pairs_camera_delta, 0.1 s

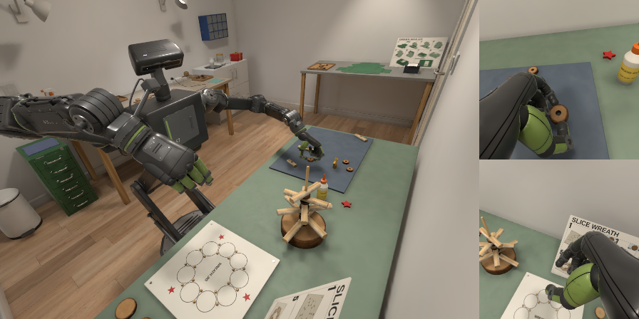R -86 40 489, 35 55 76, 80 26 -54, 18, tips 15 23 124, 15 70 125, 6 43 75, -10 40 66, -21 39 60. L 328 9 1046, -5 99 13, -95 -9 31, 15, tips 18 -25 106, 17 -67 108, 6 -44 71, -10 -41 62, -21 -39 57. Base. Camera 671, -9 -83 -55

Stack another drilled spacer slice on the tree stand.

R: position x=+0 y=+0 z=+0 rotation rx=+0.1 ry=+0.0 rz=+0.0 grip=-1 thumb thumb_x=+0 thumb_y=+0 thumb_z=+0 index index_x=+0 index_y=+0 index_z=+0 little little_x=+0 little_y=+0 little_z=+0 | L: position x=-17 y=-2 z=-56 rotation rx=+0.0 ry=+0.0 rz=+0.0 grip=-1 thumb thumb_x=+0 thumb_y=-1 thumb_z=+0 index index_x=+0 index_y=+2 index_z=-1 middle middle_x=+0 middle_y=+0 middle_z=+0 ring ring_x=+0 ring_y=+0 ring_z=+0 little little_x=+0 little_y=+0 little_z=+0 | base forward=+0 left=+0 turn_left=+0.0
